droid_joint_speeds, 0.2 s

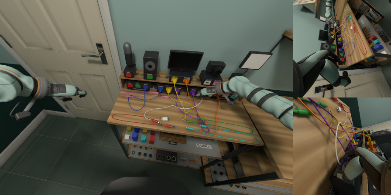R joints 54 64 -54 69 131 -53 -81, 601 -343 857, 43 -7 -90, 15 99 0, 0, tips 18 29 89, 18 45 90, 6 37 56. L joints 66 106 -61 130 105 -39 -21, 435 292 1028, 41 16 -90, -37 93 0, 15, tips 14 -20 90, 14 -59 92, 5 -37 62. Torso joints 243. Base. Head 0 41. Camera 137 1 1367, 66 0 -75, 0 -100 0

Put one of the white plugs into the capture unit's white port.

[-0.02, 0.02, 0.00, 0.03, -0.01, 0.02, 0.00, 1.00, -0.002, 0.010, -0.004, 0.002, -0.007, -0.003, 0.000, 0.000, 0.000, 0.00, -0.01, 0.00, 0.00, -0.01, -0.01, 0.01, 0.81, 0.000, 0.000, 0.000, 0.000, 0.000, 0.000, 0.000, 0.000, 0.000, 0.000, 0.000, 0.000, 0.00, 0.00, 0.00]
